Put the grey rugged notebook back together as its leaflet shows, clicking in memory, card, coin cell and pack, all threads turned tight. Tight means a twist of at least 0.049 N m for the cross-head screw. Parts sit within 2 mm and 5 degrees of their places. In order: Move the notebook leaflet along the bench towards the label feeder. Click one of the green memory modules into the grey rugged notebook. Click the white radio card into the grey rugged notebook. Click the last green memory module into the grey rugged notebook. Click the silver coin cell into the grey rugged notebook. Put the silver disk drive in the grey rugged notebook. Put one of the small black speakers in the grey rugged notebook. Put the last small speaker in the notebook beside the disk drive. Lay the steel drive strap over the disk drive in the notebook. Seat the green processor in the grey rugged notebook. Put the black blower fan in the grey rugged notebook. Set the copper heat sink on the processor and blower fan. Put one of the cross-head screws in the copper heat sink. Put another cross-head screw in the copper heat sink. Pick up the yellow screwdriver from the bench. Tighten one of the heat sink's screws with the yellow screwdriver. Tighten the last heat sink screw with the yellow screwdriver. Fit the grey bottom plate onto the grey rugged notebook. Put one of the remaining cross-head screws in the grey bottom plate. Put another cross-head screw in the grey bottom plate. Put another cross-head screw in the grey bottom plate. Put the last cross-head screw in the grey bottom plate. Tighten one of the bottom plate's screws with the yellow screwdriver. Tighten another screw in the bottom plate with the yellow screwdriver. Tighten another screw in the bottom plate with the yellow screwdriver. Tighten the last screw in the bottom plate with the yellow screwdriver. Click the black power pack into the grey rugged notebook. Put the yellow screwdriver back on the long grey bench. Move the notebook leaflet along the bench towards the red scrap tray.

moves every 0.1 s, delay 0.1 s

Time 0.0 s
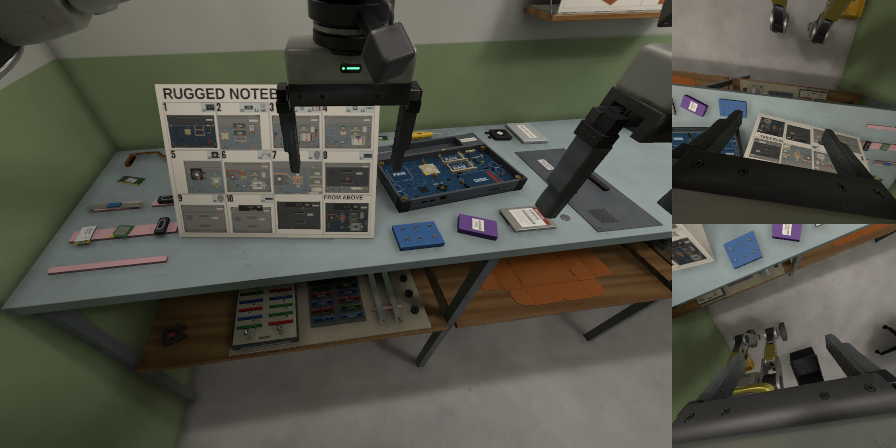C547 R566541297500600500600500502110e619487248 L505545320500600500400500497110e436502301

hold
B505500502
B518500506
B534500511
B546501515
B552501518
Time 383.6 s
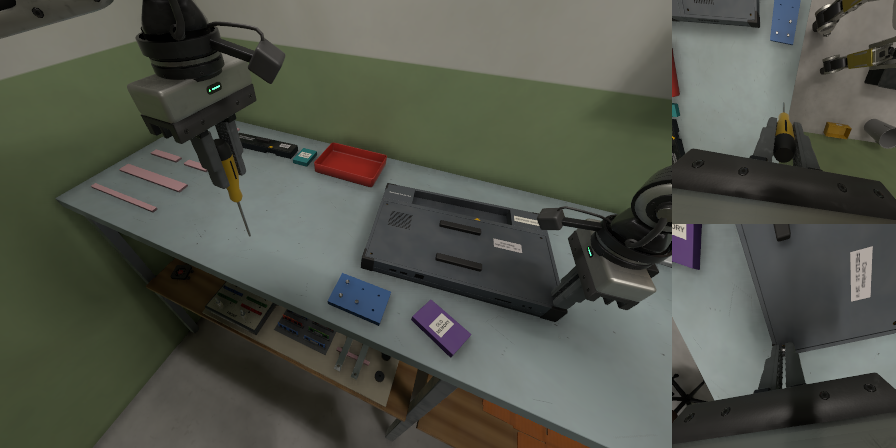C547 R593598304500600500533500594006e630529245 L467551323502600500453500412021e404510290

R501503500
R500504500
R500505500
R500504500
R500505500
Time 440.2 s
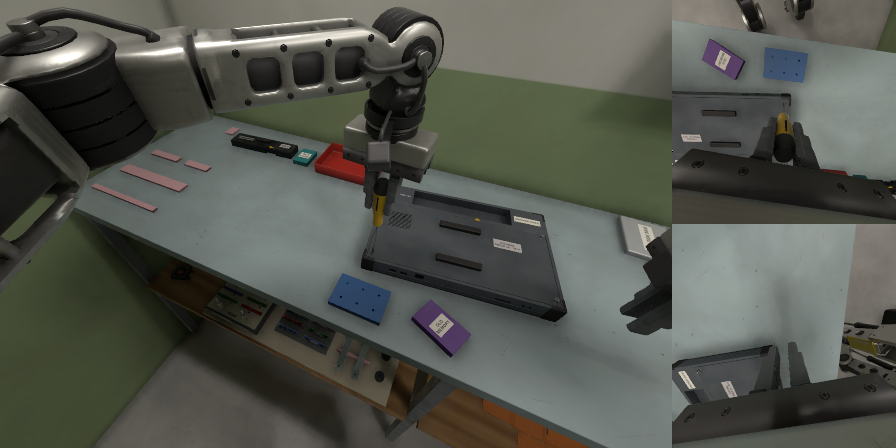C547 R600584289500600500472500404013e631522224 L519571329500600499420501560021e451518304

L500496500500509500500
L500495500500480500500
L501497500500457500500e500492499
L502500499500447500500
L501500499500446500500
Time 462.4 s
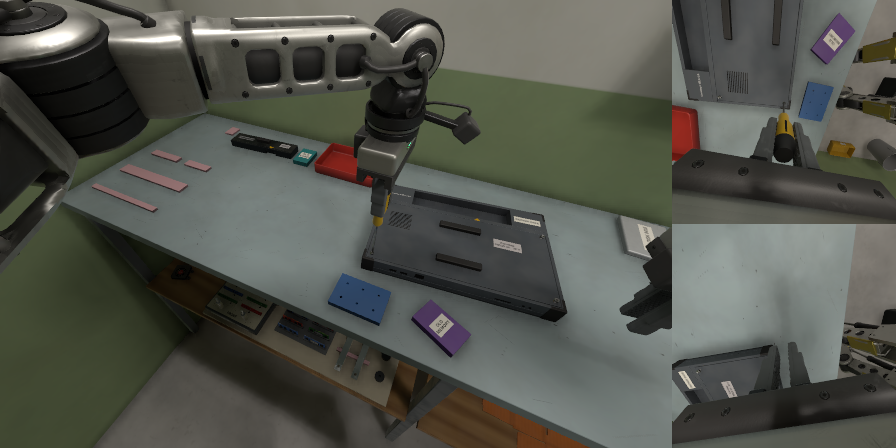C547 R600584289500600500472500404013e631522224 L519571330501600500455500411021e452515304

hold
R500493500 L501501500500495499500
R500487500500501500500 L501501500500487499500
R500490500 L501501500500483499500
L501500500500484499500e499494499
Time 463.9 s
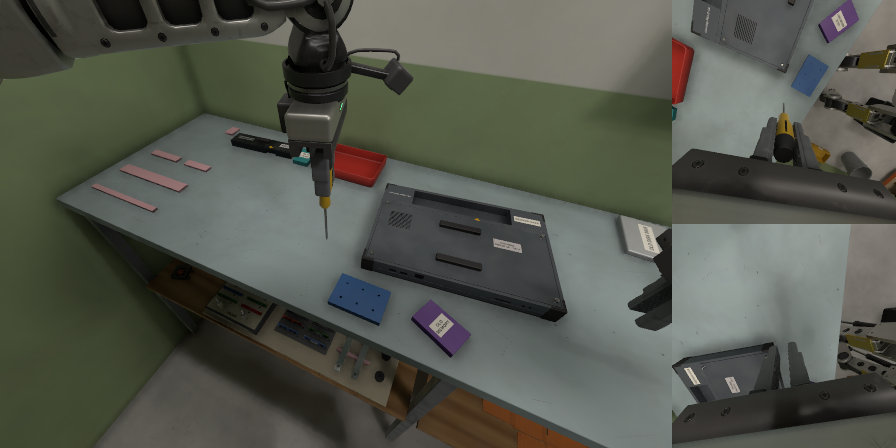C547 R600581289500600500471500404013e631522224 L494557327502600501484501401021e429506300

L443487493499495500500
L449489494500496500500
L463492495500497501500
L477495497
L489497499
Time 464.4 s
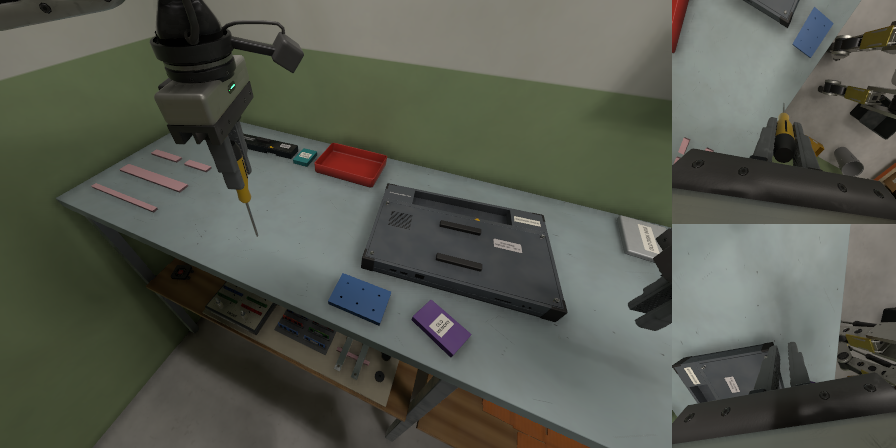C547 R600581289500600500471500404013e631522224 L470552324502600501491501400021e406506290

hold
L500500500
hold
hold
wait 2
L500500501
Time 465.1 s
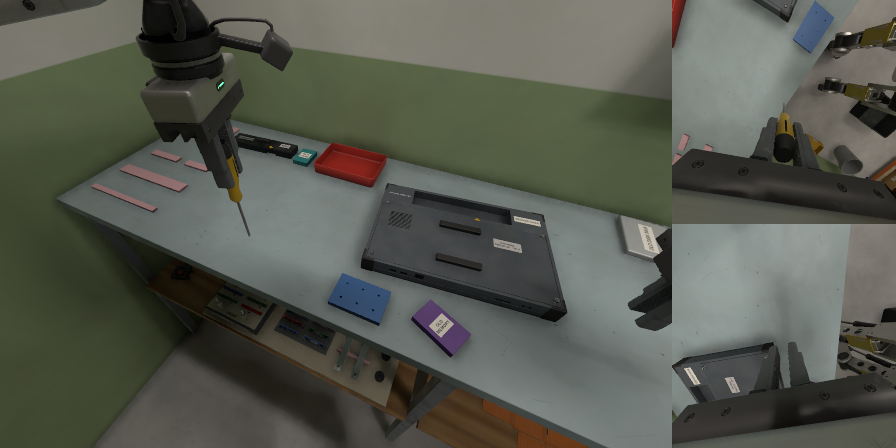C547 R600581289500600500471500404013e631522224 L467551323502600501492501400021e404506288

hold
hold
hold
B500500498
B500500492
B500500484
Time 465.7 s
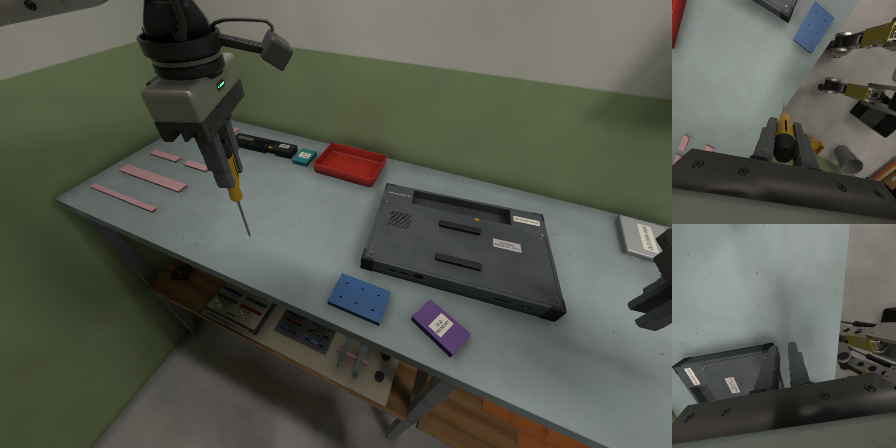C547 R600581289500600500471500404013e631522224 L467551324502600501491501400021e404506289

B500500475
R501500500 L501500500 B499500467
B499500459
B499500452
R500500499 L501500500 B499500445
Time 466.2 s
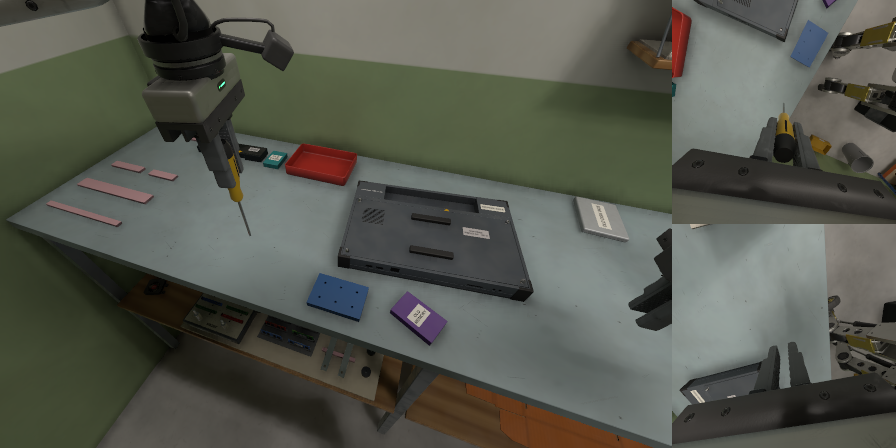C547 R600581289500600500471500404013e631522226 L467551324502600501491501400021e403506287

B499500438
B499500433
R501500500 B499500428
B499500424
B499500421
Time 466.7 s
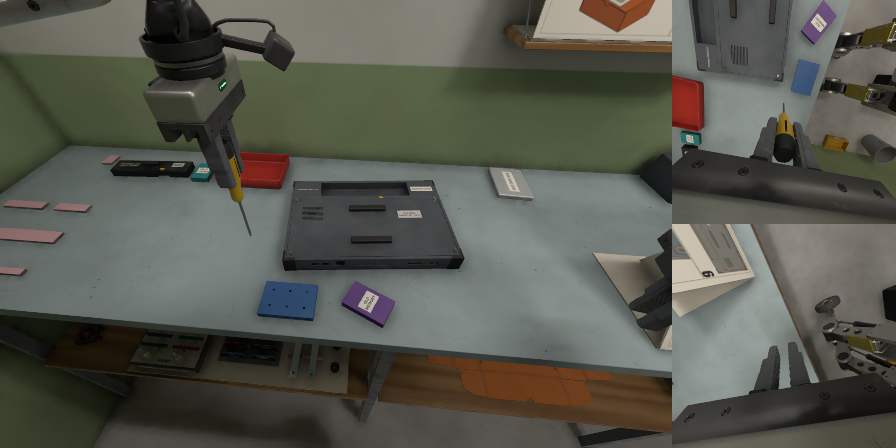C547 R600581289500600500471500404013e631522227 L467551324502600500492501400021e402506286

L501499500 B499500419
B499500418
R500500499 B499500417
B499500417
B499500418
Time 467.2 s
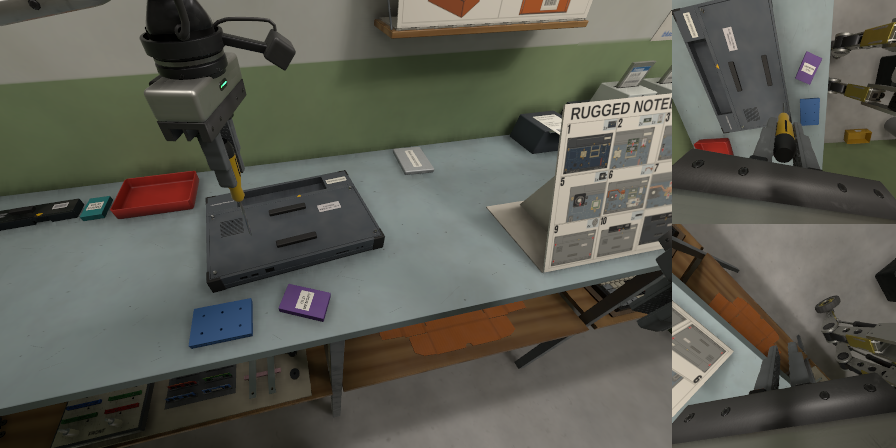C547 R600581289500600500471500404013e631522227 L468551324501600500492501400021e402506286

B498500421
B498500424
B499501428
B499501433
R499500501 B499500438
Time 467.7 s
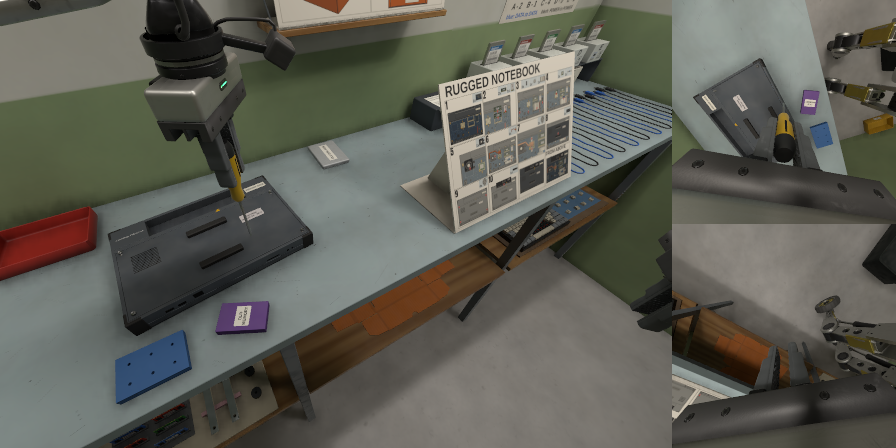C546 R600581289500600500471500404013e631522226 L468551324501600501492501400021e402506286

L499500500 B499500444
B500500451
B500500458
L499500500 B500500466
R500500501 B499500474
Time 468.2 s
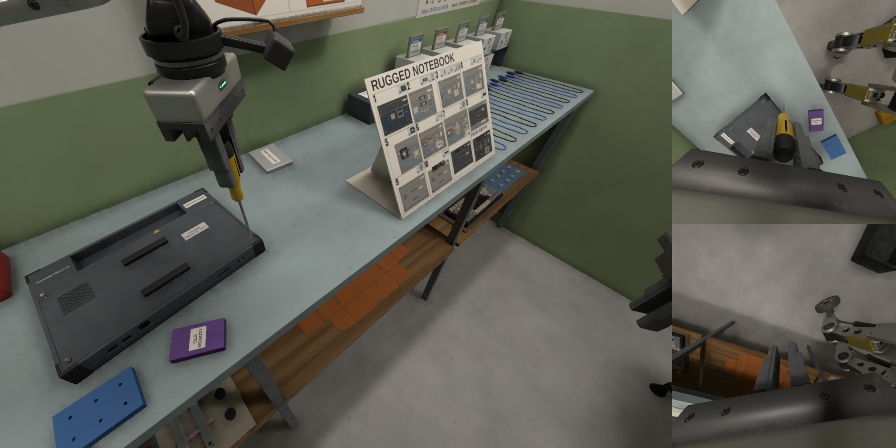C547 R600581289500600500471500404013e631522225 L467551324501600501492501400021e403506287

B499500483
L499500499 B500500491
hold
R499500501
hold
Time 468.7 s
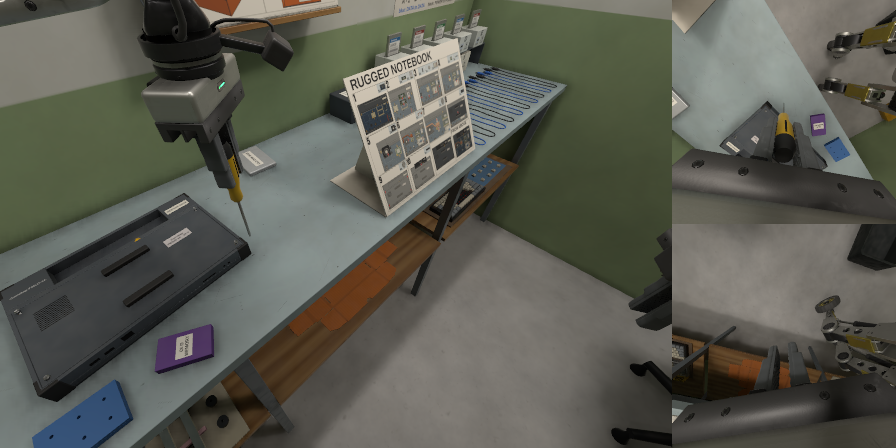C547 R600581289500600500471500404013e631522223 L467551323502600501492501400021e404506289

hold
L499500500500499500500
L493501498500493500500
L485502496500484500500
L473503493500470500500
L461504490500457500500
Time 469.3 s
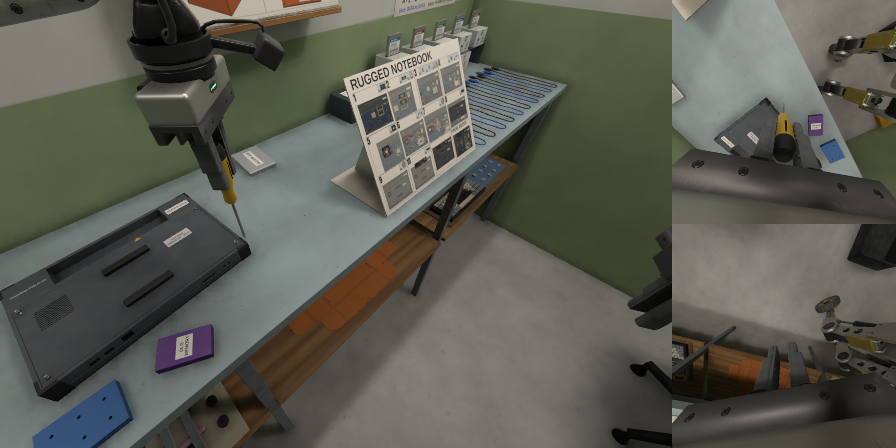C547 R600581289500600500471500404013e631522224 L464552323502600501503501400021e401506287

L453506488499449500500
L449506487499445501500
L449506487499443501500e471506463
L449506487500443501500e474508462
L449506487500443500500e477510461
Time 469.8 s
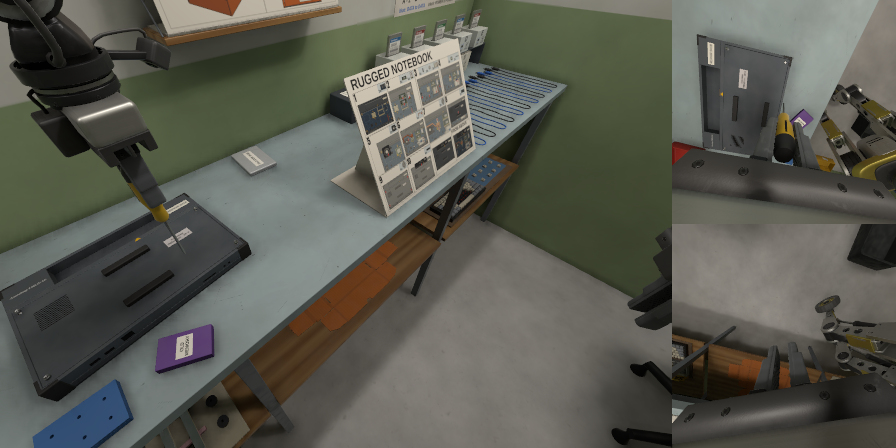C547 R600581289500600500471500404013e631522224 L440555316500600501582500443021e385510270

L449506487499443500500e480512462
L449506487499443500500e483513462
L449507486499443501500
L449506487500443501500
L449506487500443500500
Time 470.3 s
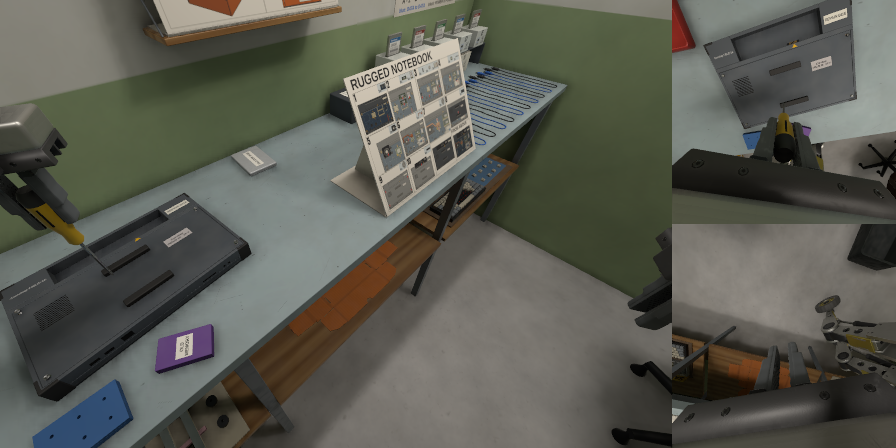C547 R600581289500600500471500404013e631522224 L412558309500600500589500545021e374516249

L449506487500443500500
L450507487499443500500
L452507487499446500500
L456508489500452501500
L468510492500464501500
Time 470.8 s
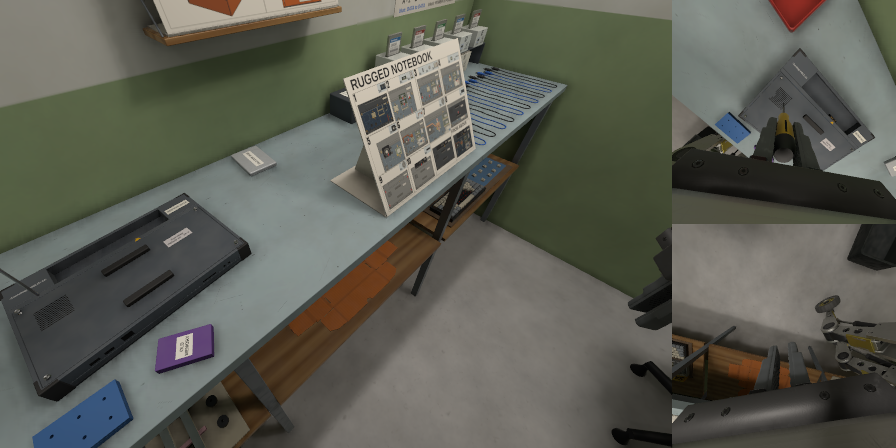C547 R600581289500600500471500404013e631522224 L385562302501600499505500600021e371524234

L480512495500477500500
L491510498500489500500
L497507499
L500504500
hold
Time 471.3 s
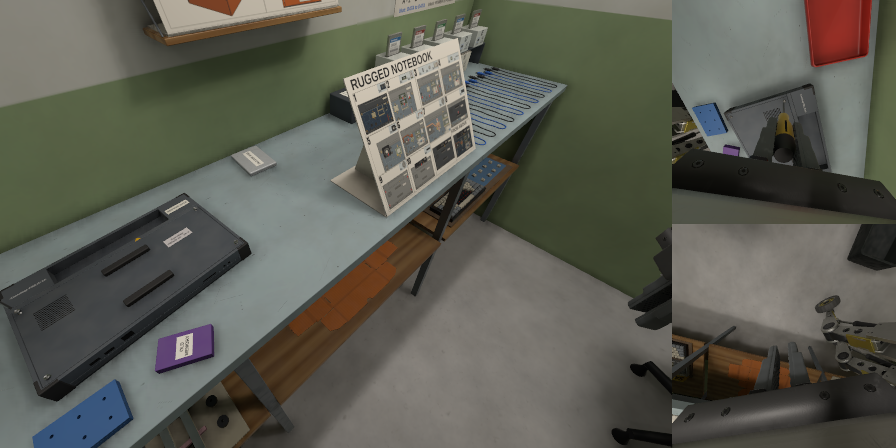C547 R600581289500600500471500404013e631522224 L375567300500600500467500594021e371526229

L500500500500500500500
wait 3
L500501501
L500502501
L500505500
L500506500
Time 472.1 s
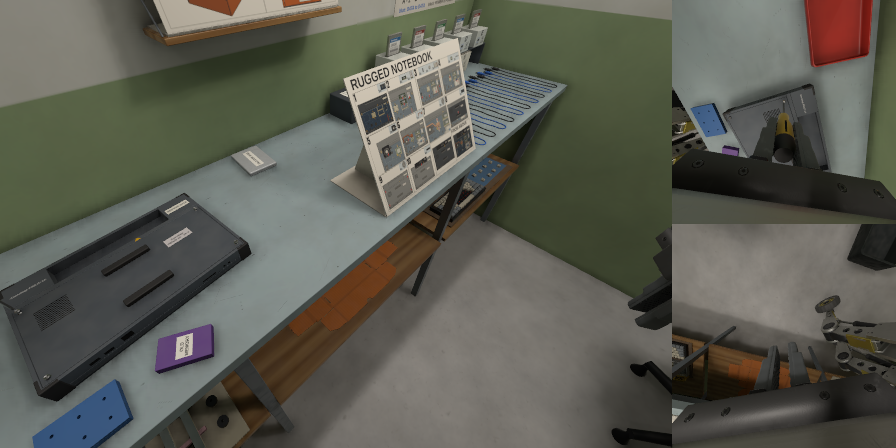C547 R600581289500600500471500404013e631522224 L375568300500600500467500594021e371526229

L500506500
L500504500
hold
hold
hold
L500501500500525500500
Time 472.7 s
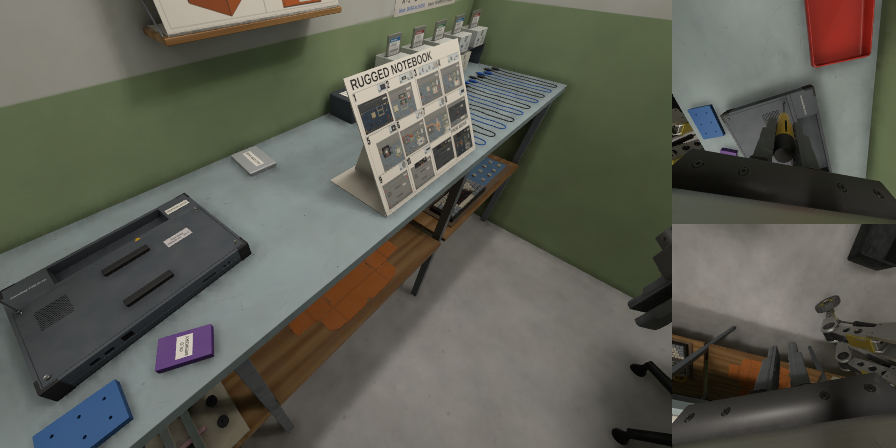C547 R600581289500600500471500404013e631522224 L374570300500600500467500594021e371526229

L500501501500549500500
L500501502500559500500
L500501502500560500500
L501501501500560500500
L501501501500560500500
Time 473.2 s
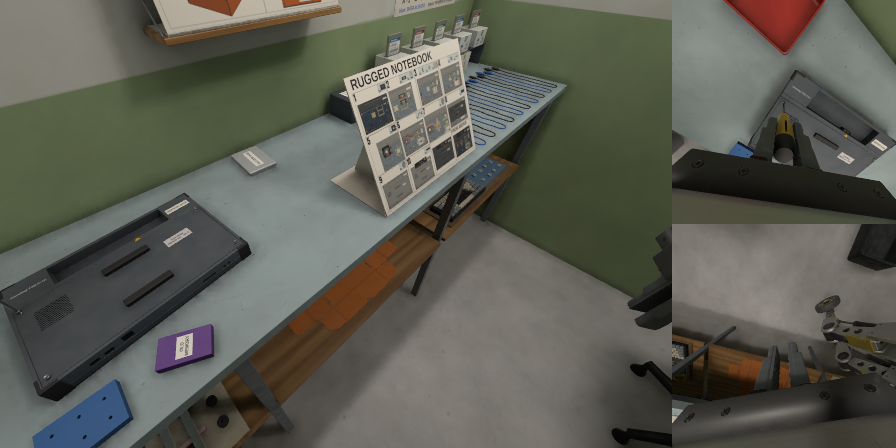C547 R600581289500600500471500404013e631522224 L374570300500600500534500594021e371525229

L501501501499560500500
L501501501499559500500
L501501500500559500500
L501501499500559500500
L501501499500559500500
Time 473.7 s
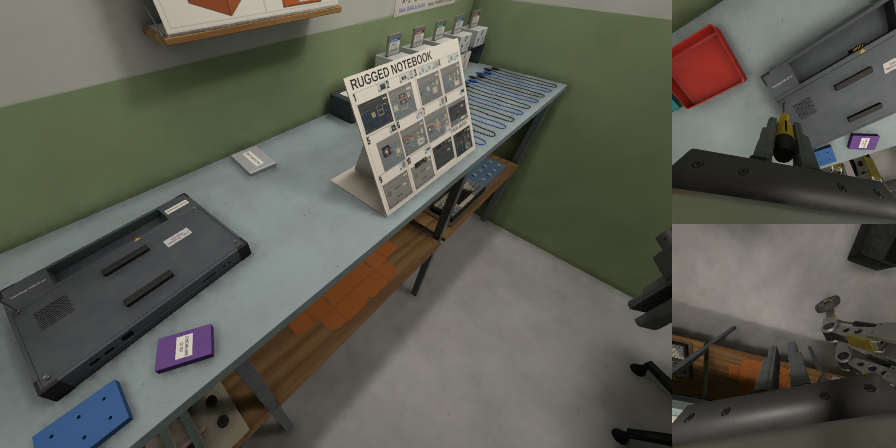C547 R600581289500600500471500404013e631522224 L375570301500600500599500512021e371525230

L501501499499559500500
L501501499499560500500e500502500
L500501499499560500500
L500501498500559500500
L500501498500559500500
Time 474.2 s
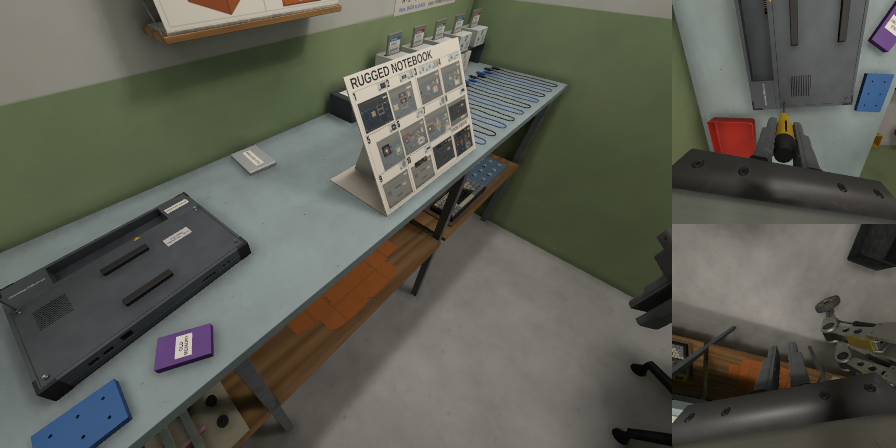C547 R600580289500600500471500404013e631522224 L376569301500600500545500411021e371525229

L500501499500560500500
L499501499500560501500
L499501499500559500500
L499501499500559500500
L499501499500560501500
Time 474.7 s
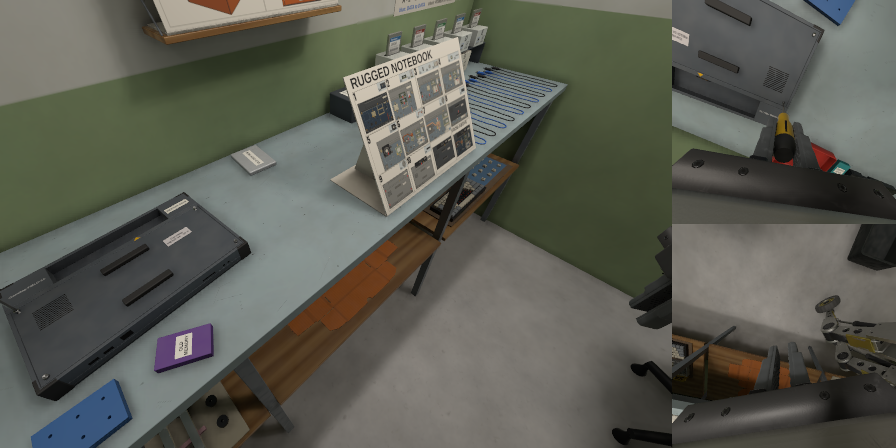C547 R600580289500600500471500404013e631522224 L376570300501600500441501419021e371525228

L499501500500556501500
L499498500500535500500
L499496500500509500500
L500496501500479500500
L502497501500457500500e499500501
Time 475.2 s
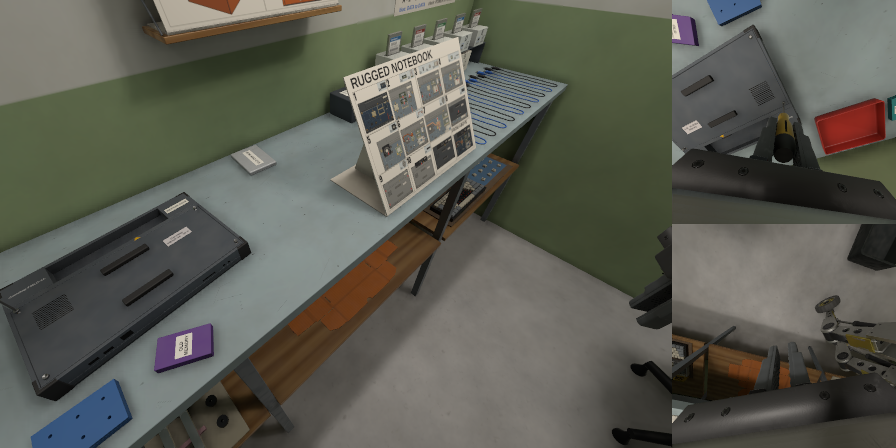C547 R600580289500600500471500404013e631522224 L375569299500600500402500481021e371525228

L502499501500448500500
L501500501500446500500e499500501
L501500501500445500500e499500501
L501500502500445500500e499500501
L500500502500446500500
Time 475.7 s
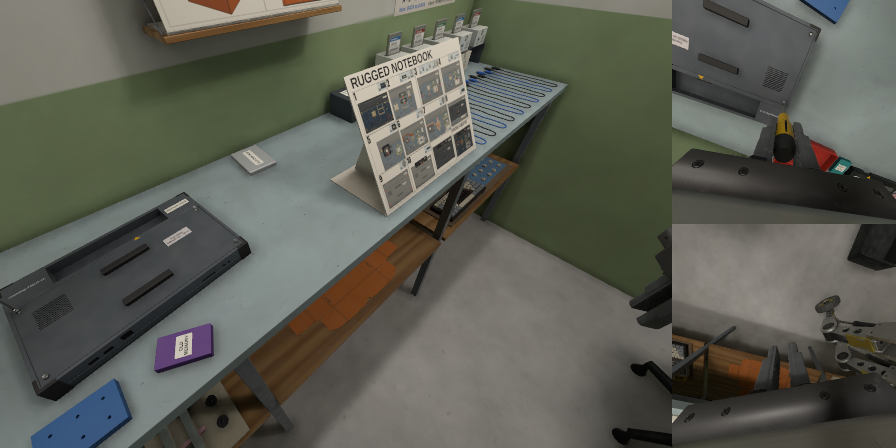C547 R600580289500600500471500404013e631522224 L376568300500600500456500410021e371524229

L499500501500446500500
L499500501500445500500
L500500501501445500500
L500500501500445500500
L499499501500445500500
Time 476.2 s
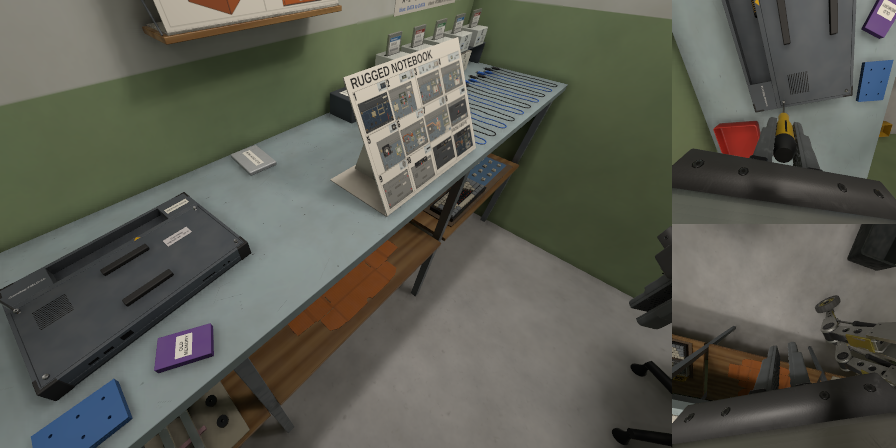C547 R600580289500600500471500404013e631522224 L376568301500600500553500415021e371524229

L498500501500445500500
L498500500500446500500
L499500500500446500500
L499500500500445500500e499500500
L499500500500445500500e499500499
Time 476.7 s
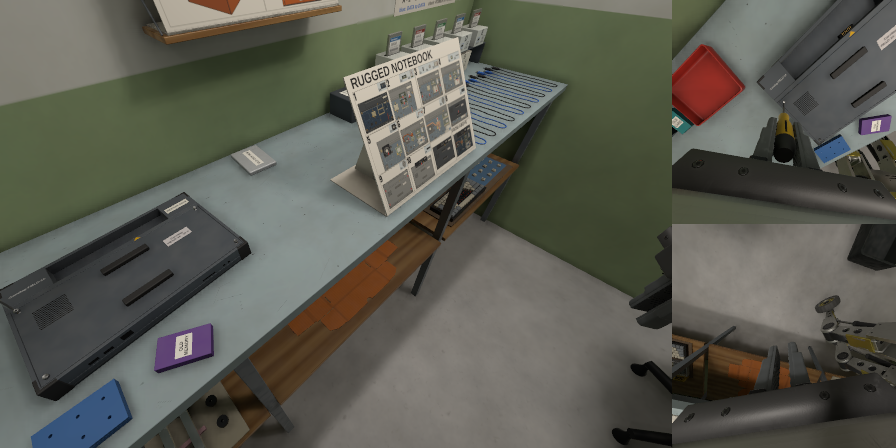C547 R600580289500600500471500404013e631522224 L375568301500600500600500500021e371524230

L499499499500445500500e499500499
L499500499500445500500e499500499
L499500499500445500500e499500499
L499500499500446500500e499500499
L500500498500446500500
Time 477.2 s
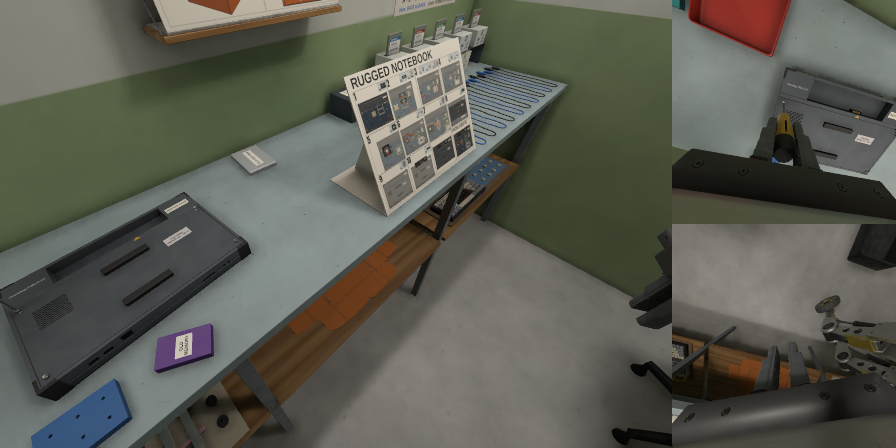C547 R600580289500600500471500404013e631522224 L375568301500600500552500586021e371524229

L501500498499445500500e499500499
L501500499499449500500e499501500
L501499500500468500500e499501500
L500500500500488500500
L500503500e499500499
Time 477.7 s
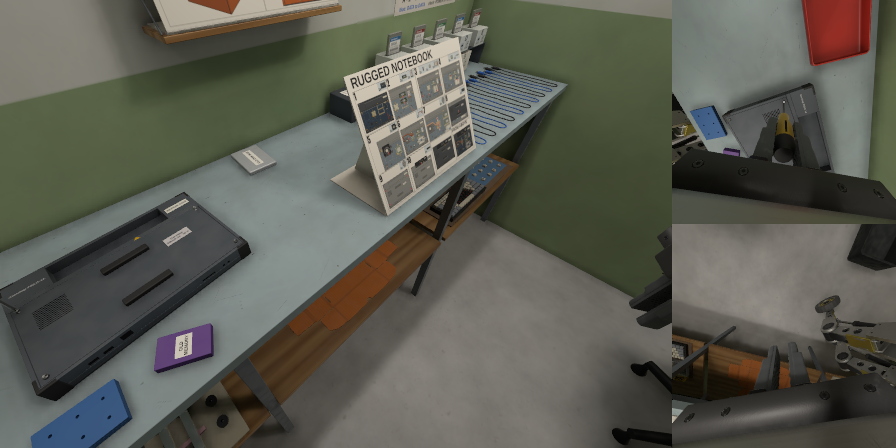C547 R600580289500600500471500404013e631522224 L375568300500600500467500594021e371524229

L500506500e499500499
hold
hold
hold
L500501500499523500500
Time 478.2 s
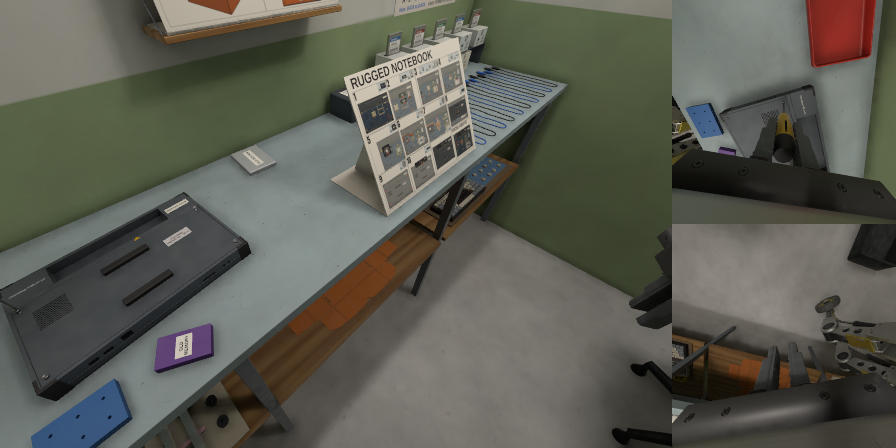C547 R600580289500600500471500404013e631522224 L375570300500600500465500594021e371524229

L500501500499545500500
L500502501499554500500
L500502501499554499500
L500502500499555500500
L500501500500555500500
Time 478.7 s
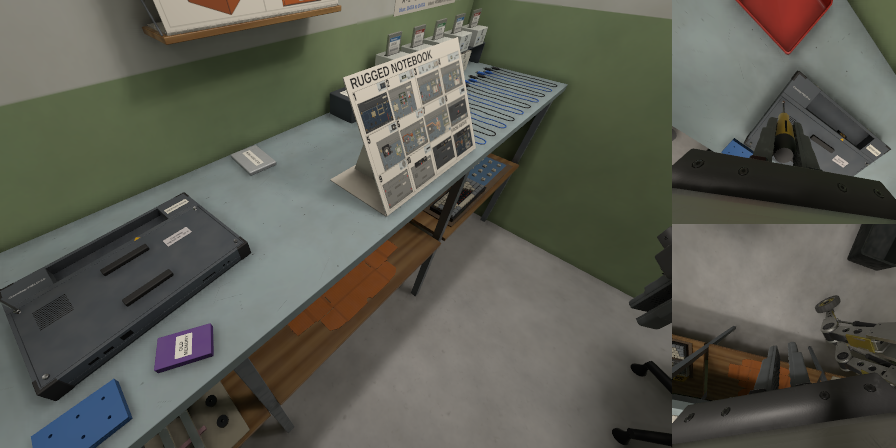C546 R600580289500600500471500404013e631522224 L375570301500600500527500596021e371524229

L500501500500555500500
L500502500499555500500
L501502500499555500500
L501502500500555500500
L501502499500554500500
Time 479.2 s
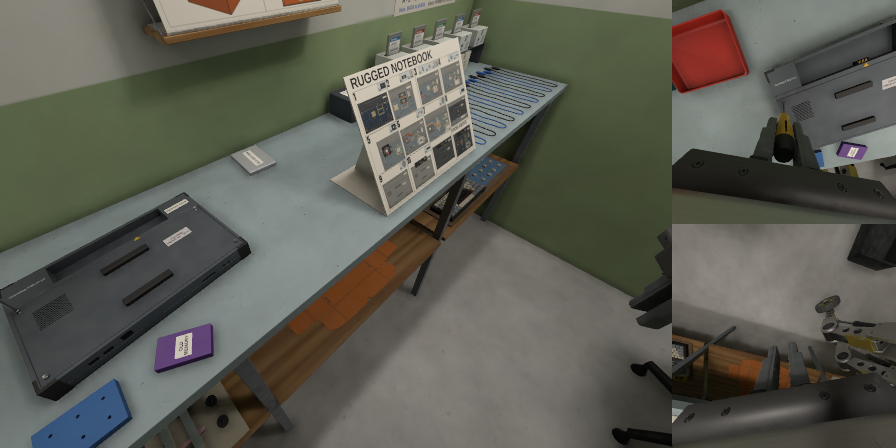C547 R600580289500600500471500404013e631522224 L375570301500600500598500517021e371524230

L501502499500554500500
L500502499500555500500
L500502499500555500500
L500501499500555500500
L500501499500555500500
